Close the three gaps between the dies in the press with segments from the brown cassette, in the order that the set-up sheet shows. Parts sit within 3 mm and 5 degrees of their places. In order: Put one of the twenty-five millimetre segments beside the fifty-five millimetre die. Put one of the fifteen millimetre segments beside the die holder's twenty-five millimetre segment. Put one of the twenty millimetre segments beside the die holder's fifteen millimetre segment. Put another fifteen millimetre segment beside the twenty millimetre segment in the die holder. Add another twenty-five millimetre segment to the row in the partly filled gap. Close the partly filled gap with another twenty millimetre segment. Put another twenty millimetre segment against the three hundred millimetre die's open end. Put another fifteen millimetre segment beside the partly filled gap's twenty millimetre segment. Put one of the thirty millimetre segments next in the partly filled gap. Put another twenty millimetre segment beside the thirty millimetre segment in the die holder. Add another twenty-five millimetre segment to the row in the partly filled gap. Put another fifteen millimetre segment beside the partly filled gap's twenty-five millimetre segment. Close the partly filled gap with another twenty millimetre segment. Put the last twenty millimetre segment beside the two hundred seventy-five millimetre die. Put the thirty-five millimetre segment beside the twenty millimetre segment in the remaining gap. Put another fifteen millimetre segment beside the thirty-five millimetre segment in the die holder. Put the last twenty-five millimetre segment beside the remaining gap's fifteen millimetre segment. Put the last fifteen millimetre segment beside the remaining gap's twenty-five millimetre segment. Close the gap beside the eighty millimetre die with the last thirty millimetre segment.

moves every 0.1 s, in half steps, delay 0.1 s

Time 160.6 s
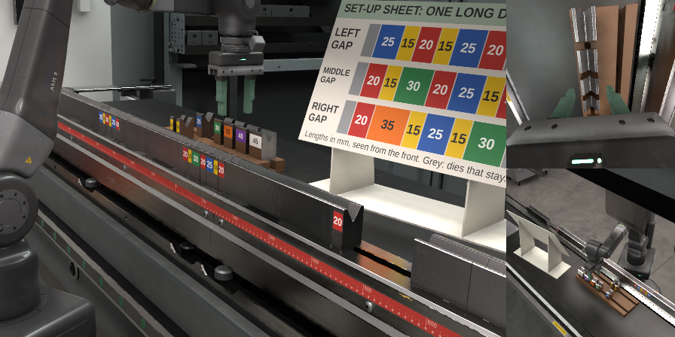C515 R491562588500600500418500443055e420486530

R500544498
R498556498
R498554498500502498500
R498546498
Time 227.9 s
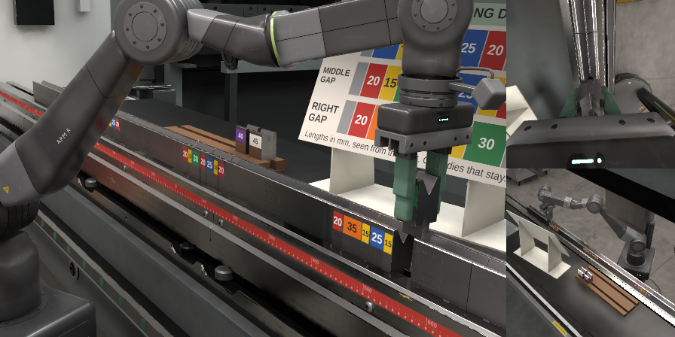C515 R548562425500600500417500444036e467511471

R498506502
R498508502
R496508500
R498506500
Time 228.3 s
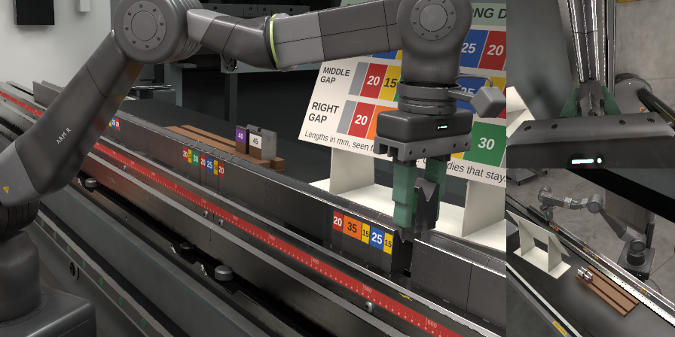C515 R548565425500600500417500444036e467511471

R498506502
R498508502
R498508502
R498506500
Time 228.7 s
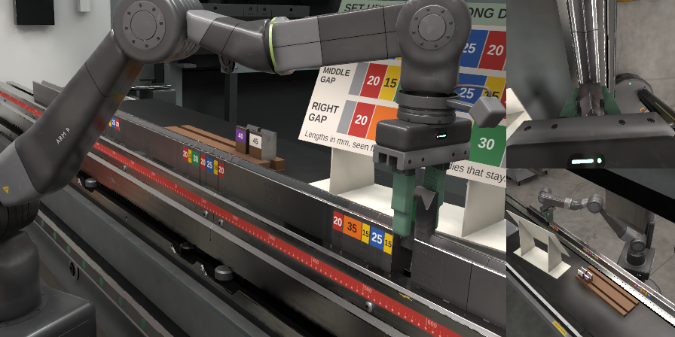C515 R548567425500600500417500444036e467511471

R498506502
R496508502
R498508502
R498506500
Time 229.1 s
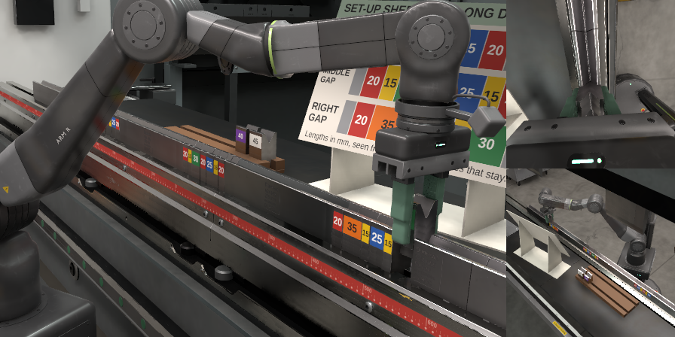C515 R548570425500600500417500444036e467511471

R498506500
R498508502
R498508502
R498506502
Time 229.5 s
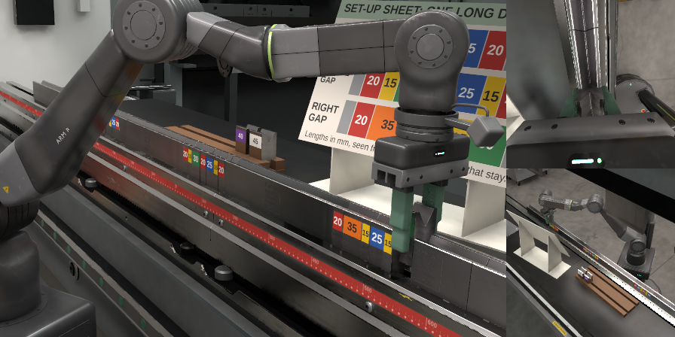C515 R548572425500600500417500444036e467511471

R498506500
R498508500
R496508502
R496506502
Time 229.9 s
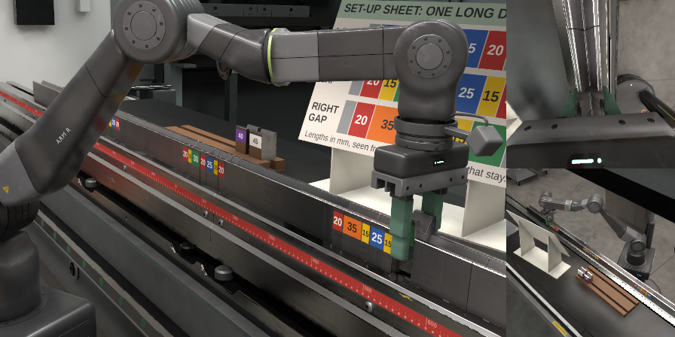C515 R548575425500600500417500444036e467511471

R498506502
R498508500
R498508502
R498506502
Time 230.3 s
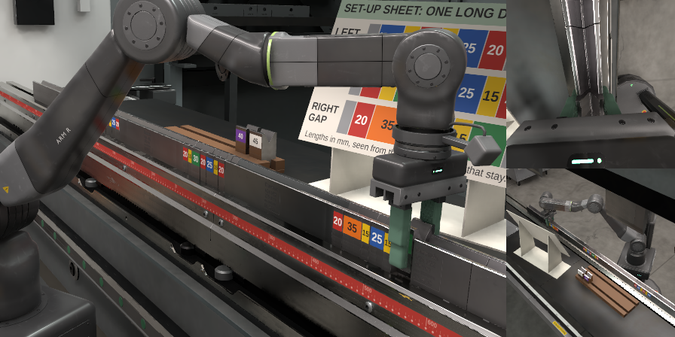C515 R548577425500600500417500444036e467511471

R498506502
R498508500500498500519
R498504500
R498500502500500500500
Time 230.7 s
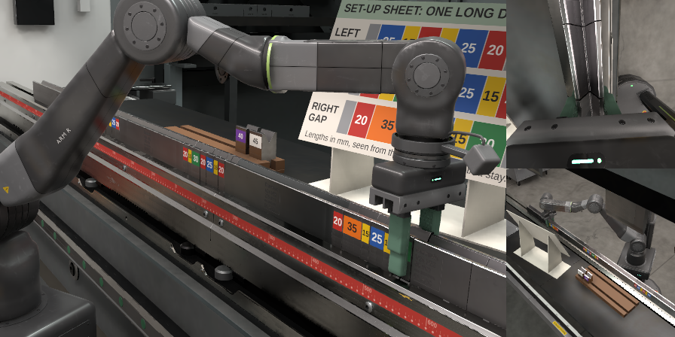C515 R548579425500600500417500444036e467511471

hold
hold
hold
hold
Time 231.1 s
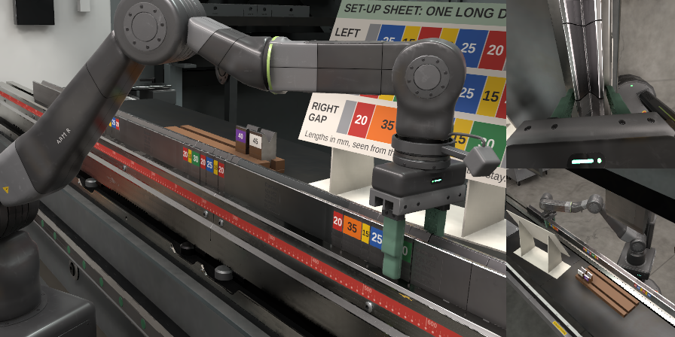C515 R548580426500600500417500444055e467512471

hold
R498486500
R498468500
R498444500
R496426500
R483424491
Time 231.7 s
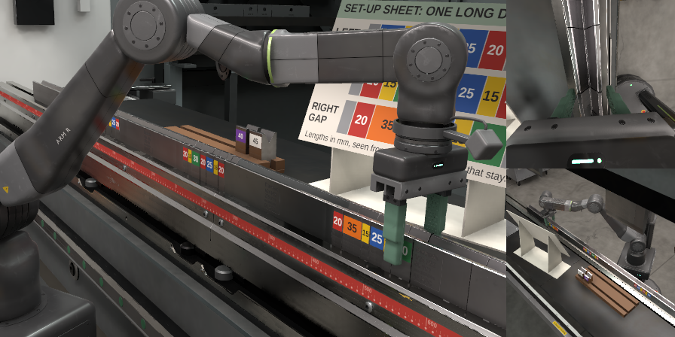C515 R548571425500600500417500444055e466511471

R469430480
R445436464
R427444453
R424456451
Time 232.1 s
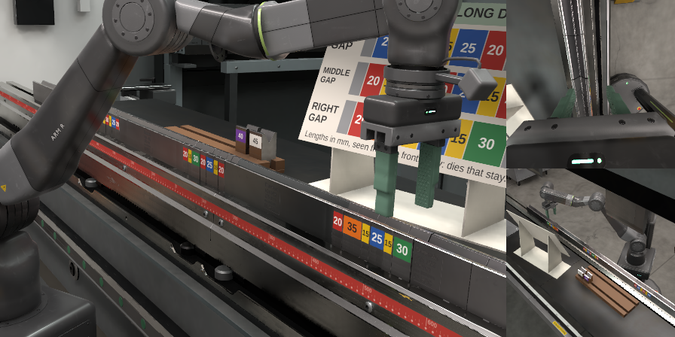C515 R539557419500600500417500444055e459505469

R433468457
R450480467
R462486477
R477492488
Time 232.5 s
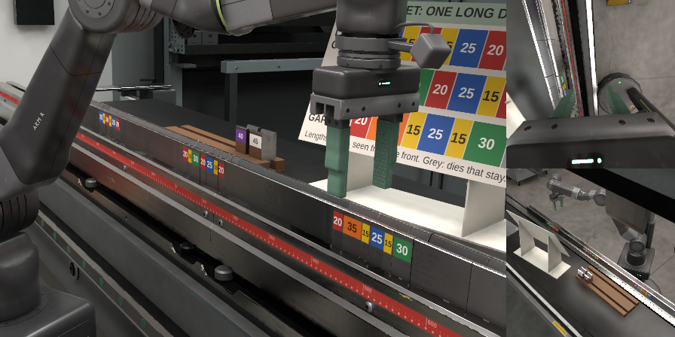C515 R526550411500600500417501444055e452501467

R485494493
hold
hold
hold
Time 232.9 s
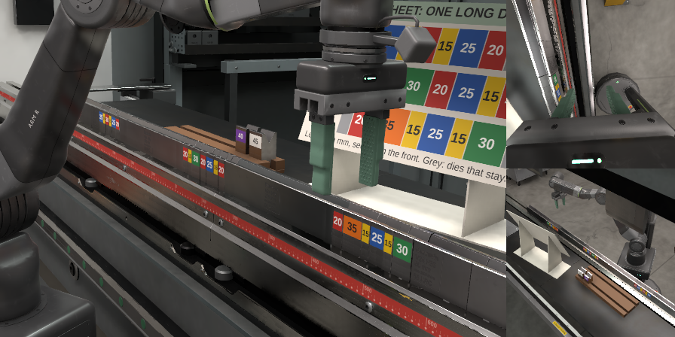C515 R524550409500600500417500444055e451500466

hold
hold
hold
hold
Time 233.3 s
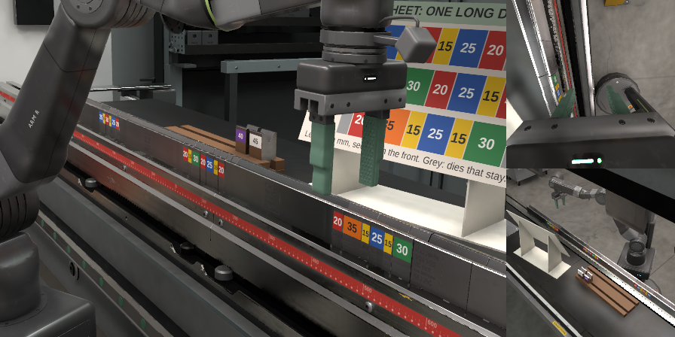C515 R524550409500600500417500444055e451500466

hold
hold
hold
hold
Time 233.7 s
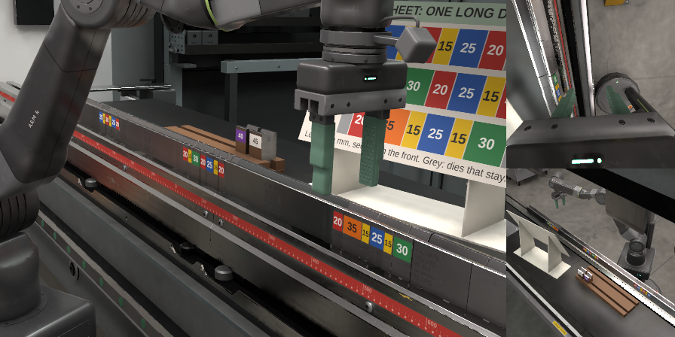C515 R524550409500600500417500444055e451500466

done
